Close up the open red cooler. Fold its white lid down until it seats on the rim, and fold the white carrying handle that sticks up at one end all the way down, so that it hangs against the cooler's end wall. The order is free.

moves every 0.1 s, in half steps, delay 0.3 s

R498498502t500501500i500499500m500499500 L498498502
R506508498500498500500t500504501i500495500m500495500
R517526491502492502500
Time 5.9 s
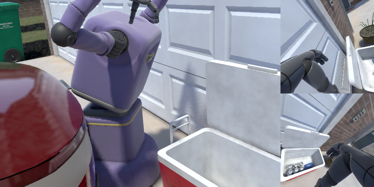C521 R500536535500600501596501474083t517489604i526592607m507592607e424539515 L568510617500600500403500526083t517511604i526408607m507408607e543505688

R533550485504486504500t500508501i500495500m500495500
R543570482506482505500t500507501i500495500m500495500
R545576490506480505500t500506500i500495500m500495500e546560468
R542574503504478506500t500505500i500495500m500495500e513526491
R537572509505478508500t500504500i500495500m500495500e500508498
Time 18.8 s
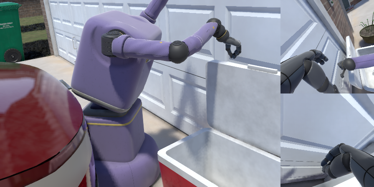C521 R609600607506598517600495494000t517534605i526543606m507543606e531572546 L568510617500600500403500526083t517511604i526408607m507408607e543505688

R445520460
R438512455500502502500
R432508449496508502500
R427506446492514505500
R423508442492518505500t499501499
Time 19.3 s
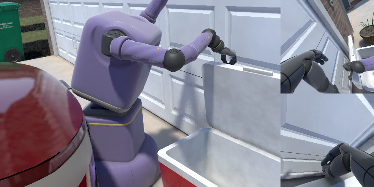C521 R600610600506598517600495494000t517535605i526543606m507543606e525578538 L568510617500600500403500526083t517511604i526408607m507408607e543505688

R421510440492518505500e452500450
R421516438491518507500e450498452
R423522440491518507500e448502456
R427534440493518507500t499505499i500494498m500496499
R433542439493516507500t501511496i500490496m500494498
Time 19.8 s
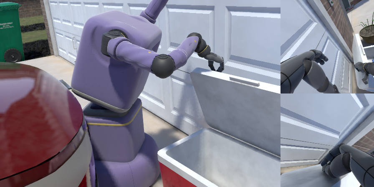C521 R580613585504599510598498480000t517535604i526543606m507543606e513579523 L568510617500600500403500526083t517511604i526408607m507408607e543505688

R437552443493516507500t500507498i500494497m500497499
R443562446495516506500t500506498i500497498m500499499
R450570452495514506500t501507498
R456576455494512504500t501508497i500496497e455520484
R461580459494512504500t501509497i500495497m500498499e461520489
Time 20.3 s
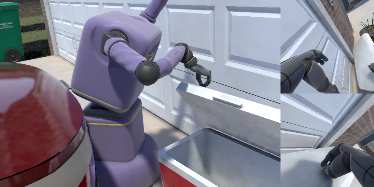C521 R562624569499600503593502464000t516535605i526541606m507541606e498582513 L568510617500600500403500526083t517511604i526408607m507408607e543505688

R467584463494512504500t501506498i500496498m500499499e467524495
R473588466496510504500t500501500i500499500m500501500e476528500
R476590472496508504500e480530504
R480592476496508502500i500499499e487534509
R484592479496506502500t501501499e493534513
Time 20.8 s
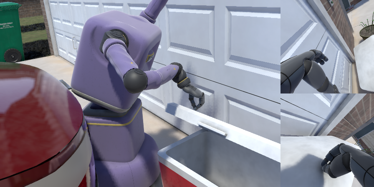C521 R551646557495600499589504454000t517536605i526542606m507542606e485587509 L568510617500600500403500526083t517511604i526408607m507408607e543505688

R489588483498504502500e497534514
R491576487498504500500e499532514
R491562491498502500500e501526512
R491550493i500499500
R494538495
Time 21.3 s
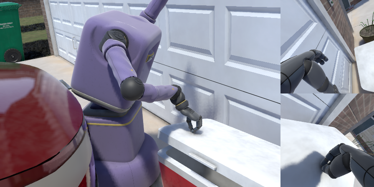C521 R546671550492600497586505448000t517535605i526543606m507543606e481596511 L568510617500600500403500526083t517511604i526408607m507408607e543505688

R496528496
R496520498
R496514498
R498508498
hold
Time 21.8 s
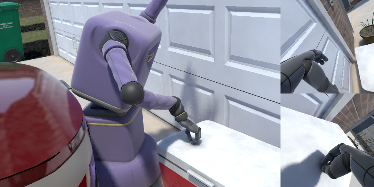C521 R544683549491600496585505448000t517535604i526543606m507543606e481601513 L568510617500600500403500526083t517511604i526408607m507408607e543505688

R498502500498500500500
hold
Rm500501501
R496498502
R496480502
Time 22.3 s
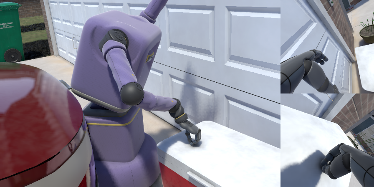C521 R544685548492600495585504448000t517534605i526542605m507542605e481602514 L568510617500600500403500526083t517511604i526408607m507408607e543505687

R496456500
R496428500t500498500i500504500m500505500e496466480
R492412503t500496500i500506500m500506500e494458478
R488406503t500483501i500518500m500518501e488460479
R486410503500500498500t500493501i500511500m500510500e484464481
R486428503t500485501i500516500m500513500e487470485
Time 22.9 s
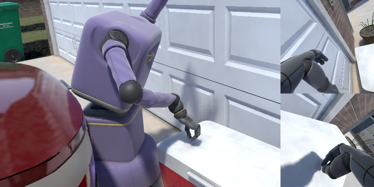C521 R544676548492600495585504448000t517534604i526544606m507544606e479598511 L568510617500600501403500526083t517511604i526408607m507408607e543505687

R488446501t500479500i500521500m500520500
R492470501t500471500i500530500m500529500
Rt500474499i500528500m500527500
Rm500518499
R498498502t500491498m500509499
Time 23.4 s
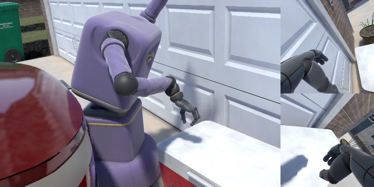C521 R541656549493600495585504448031t517517606i526564607m507564607e475589506 L568510617500600500403500526083t517511604i526408607m507408607e543505688

hold
Rt500497499
hold
hold
hold
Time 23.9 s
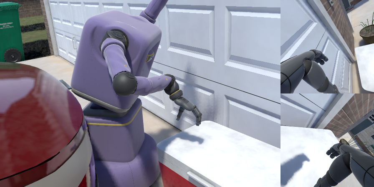C521 R540655548493600495585504448083t517490605i526591607m507591607e475589506 L568510617500600501403500526083t517511604i526408607m507408607e543505688

hold
hold
hold
hold
hold
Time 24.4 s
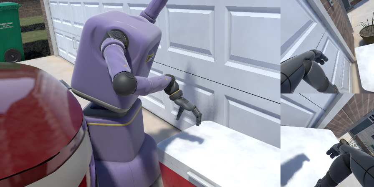C521 R540655548493600495585504448083t517489604i526592607m507592607e475589506 L568510617500600501403500526083t517511604i526408607m507408607e543505688

hold
hold
hold
hold
hold
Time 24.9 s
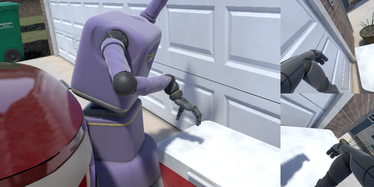C521 R540655548493600495585504448083t517489604i526592607m507592607e475589506 L568510617500600501403500526083t517511604i526408607m507408607e543505688

done
